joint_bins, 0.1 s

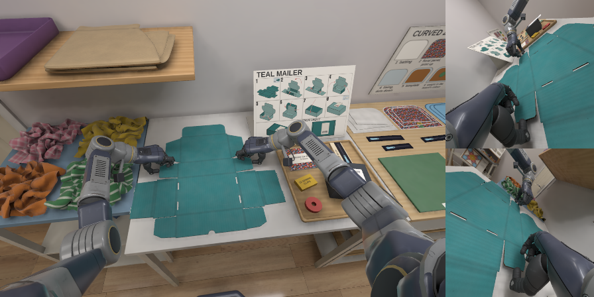R joints 34 54 -65 42 100 -65 -90, 601 -167 834, 11 21 -97, 25 94 23, 18, tips 17 23 108, 17 68 108, 6 43 74, -10 40 66, -22 39 60. L joints 12 44 2 40 50 -83 -96, 603 160 834, 11 -21 -97, -23 95 -23, 18, tips 17 -23 108, 17 -68 108, 6 -43 74, -10 -40 66, -22 -40 59. Torso joints 629. Base. Head -7 49. Camera 114 -10 1488, 65 -8 -75, -12 -99 0

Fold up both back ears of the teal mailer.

129 127 132 129 132 125 125 35 128 129 127 128 128 128 128 128 128 128 128 128 128 128 128 128 128 131 128 133 125 127 7 128 127 128 128 128 128 128 128 128 128 128 128 128 128 128 128 128 128 128 128 128
